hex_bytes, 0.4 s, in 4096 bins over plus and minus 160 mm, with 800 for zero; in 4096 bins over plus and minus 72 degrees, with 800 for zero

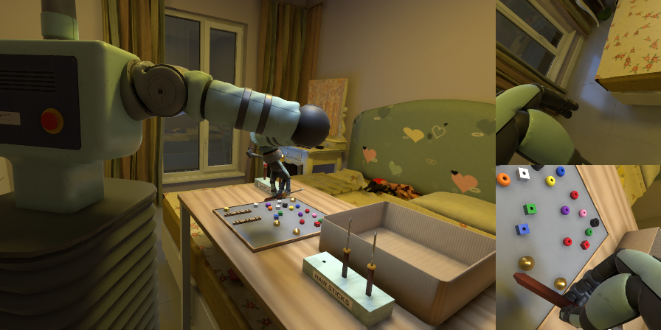R 112 295 820, -14 90 -42, 88 31 37, 4, tips 12 30 104, 17 45 106, 4 47 105. L -724 106 1098, 0 100 0, -17 0 -99, 81, tips 13 10 103, 18 -89 104, 3 -90 105. Base. Camera 1209, 1 23 97, 100 -5 0

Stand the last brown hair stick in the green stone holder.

2A091B7E77B35138FBFFF800800800800800800800800800800800800800800800000800800800800800800800800800800800800
